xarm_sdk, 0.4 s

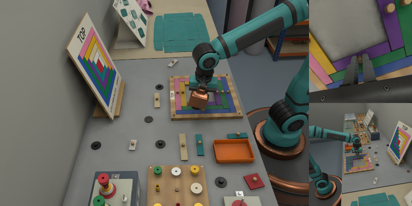R 507 89 31, 0 0 -100, -98 18 0, 10. Camera 638 907 767, 7 -74 -67, -100 -3 -6
arm.set_servo_cartesian([506.6, 89.4, 30.8, -179.9, 0.1, -100.1])
arm.set_gripper_position(80)

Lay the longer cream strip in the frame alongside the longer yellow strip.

arm.set_servo_cartesian([506.1, 89.2, 29.8, -180.0, 0.1, -99.6])
arm.set_gripper_position(235)
